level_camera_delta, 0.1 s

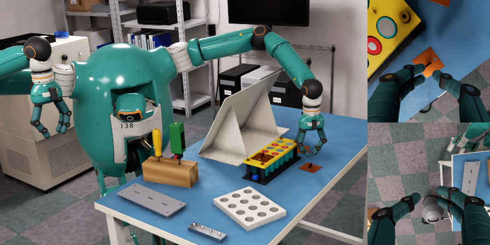R -411 460 1232, 0 100 0, 67 0 74, 28, tips 0 -23 146, 12 22 147, -12 22 147. L 399 726 1529, 0 100 1, 100 0 4, 12, tips 0 15 145, 12 -14 147, -12 -14 146. Base. Camera 793, -3 35 93, 100 8 0

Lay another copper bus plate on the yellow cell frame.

R499500500500500500499t500501500i500500500m500500500 L500513500500500499501t500501500i500500499m500500500
